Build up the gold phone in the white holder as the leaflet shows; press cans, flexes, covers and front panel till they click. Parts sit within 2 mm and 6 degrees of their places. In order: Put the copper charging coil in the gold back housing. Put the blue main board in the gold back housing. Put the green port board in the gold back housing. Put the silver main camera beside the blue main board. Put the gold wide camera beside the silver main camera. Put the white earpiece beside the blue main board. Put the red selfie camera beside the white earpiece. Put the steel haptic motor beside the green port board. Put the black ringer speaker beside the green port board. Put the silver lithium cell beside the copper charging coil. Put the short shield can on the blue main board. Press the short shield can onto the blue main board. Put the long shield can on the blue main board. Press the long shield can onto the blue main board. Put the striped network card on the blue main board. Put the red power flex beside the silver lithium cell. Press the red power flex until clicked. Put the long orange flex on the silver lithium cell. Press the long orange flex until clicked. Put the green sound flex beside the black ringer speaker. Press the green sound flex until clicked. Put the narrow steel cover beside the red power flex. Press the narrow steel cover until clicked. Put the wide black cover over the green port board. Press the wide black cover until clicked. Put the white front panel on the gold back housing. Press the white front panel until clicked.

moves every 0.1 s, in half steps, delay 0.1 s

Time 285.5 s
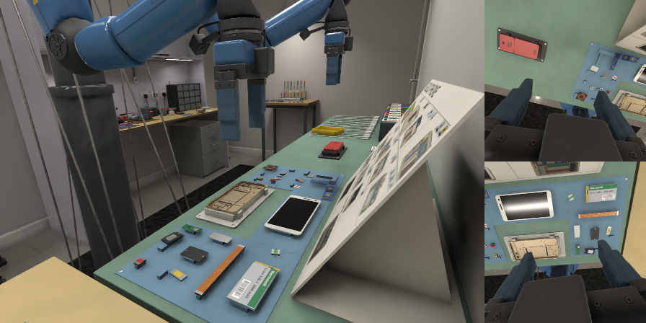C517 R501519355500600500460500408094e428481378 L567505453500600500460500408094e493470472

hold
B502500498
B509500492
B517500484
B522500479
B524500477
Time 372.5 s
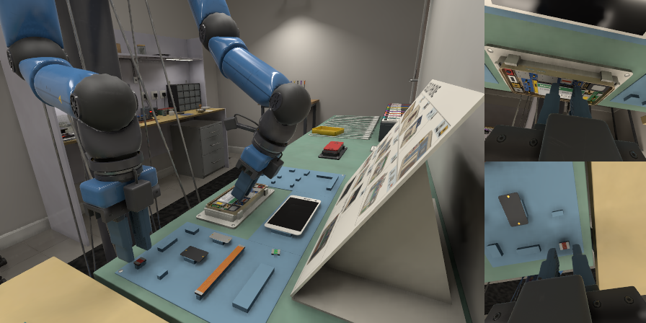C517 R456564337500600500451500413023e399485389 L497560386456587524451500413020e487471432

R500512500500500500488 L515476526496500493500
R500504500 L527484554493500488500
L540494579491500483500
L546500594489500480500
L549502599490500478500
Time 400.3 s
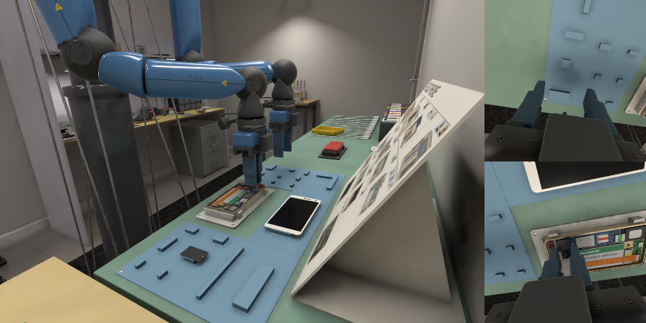C517 R505560398500600500452500412017e428484385 L528554443500600500451500413060e457486477

R500514500
R502506501500502500510
R500502500500502500505
hold
hold
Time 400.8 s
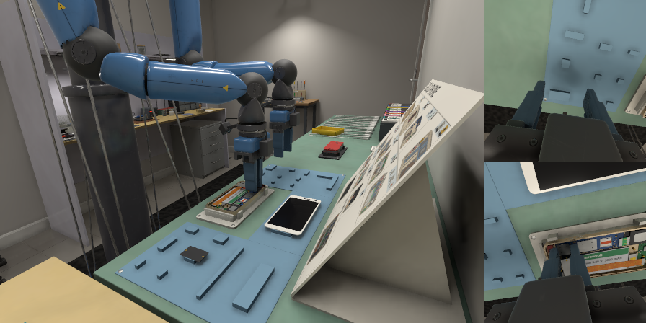C517 R505563398500600500451500413022e429484385 L528554443500600500451500413060e457486477

R500500500
hold
hold
hold
R500490500
R498484501500500500478
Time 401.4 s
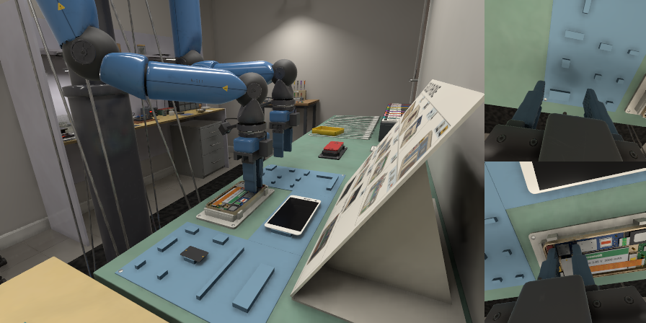C517 R505561398500600500451500413022e429484385 L529554443500600500451500413060e457486477

R488490507
R478496512
R473500515
R473500513
R483504507
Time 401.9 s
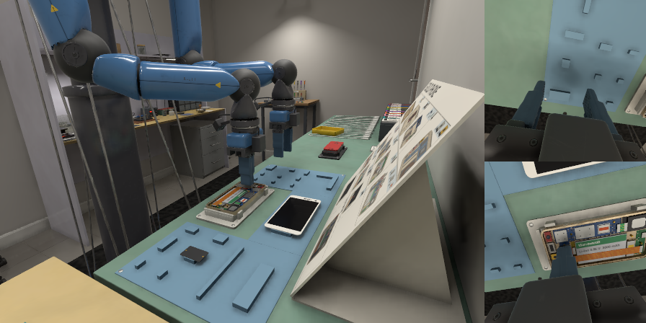C517 R499561402500600500451500413000e423485384 L528554443500600500451500413060e457486477

R495506503
R500508500
R500508500
R500510500
R500512500
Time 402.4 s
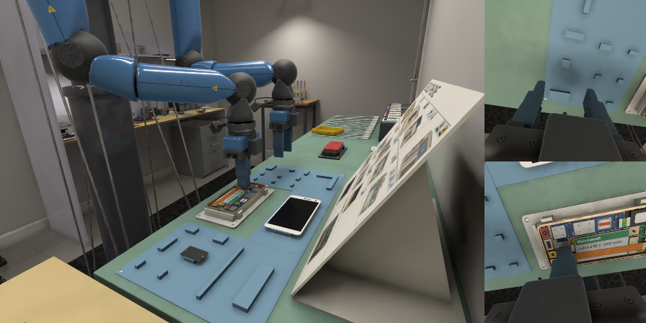C517 R499563402500600500451500413000e423485384 L528554443500600500451500413060e457486477

R500518500
R500522500
hold
hold
R498504499
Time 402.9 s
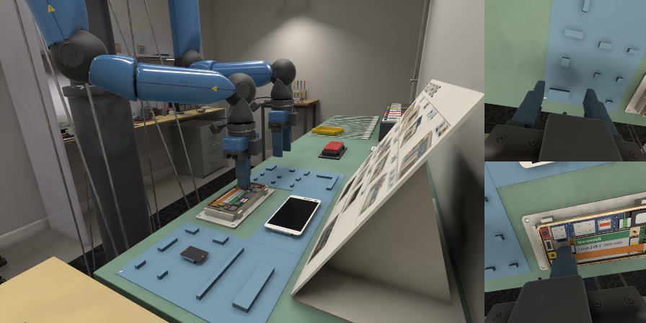C517 R499563402500600500451500413000e424484384 L528554443500600500451500413060e457486477

R499488498500500500540
R495474488500508500540
R490470472500522500540
R480482444500542500540
R472492420500560500540
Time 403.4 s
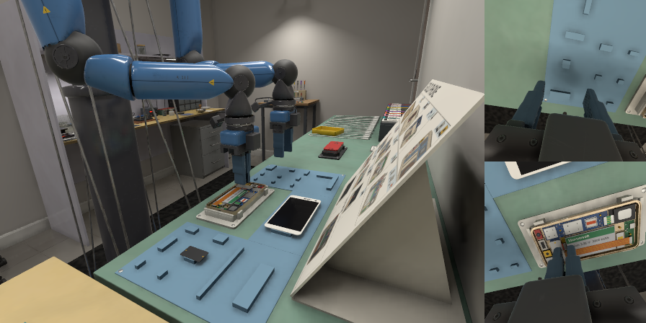C517 R496558393500600500432500427029e419485383 L528554443500600500451499413060e457486477

R469498405500570500528
R468500398500574500500
R467500396498576499500
R467500396498576499500
R467500398498576501500
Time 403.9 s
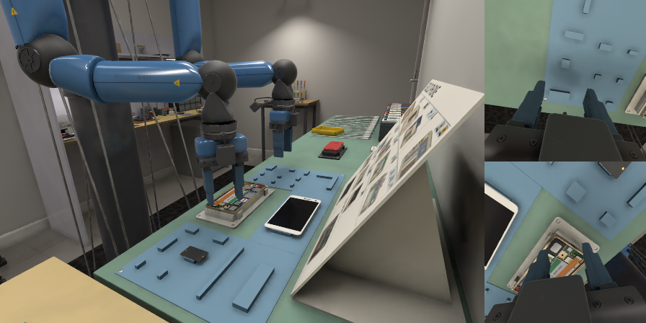C517 R487558368500600501402500482050e409486381 L529554443500600500451499413060e457486477

R467500398498576501500
R467506402498572499500
R471512410498566499500
R479518433499548502500
R490518459499530502500
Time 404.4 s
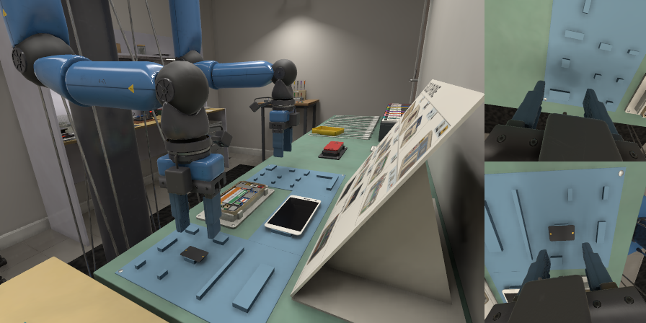C517 R479560343500600501410500543050e410486380 L528554443500600500451500413060e457486477

R495512482498514499500
hold
R500500500
hold
R500502500
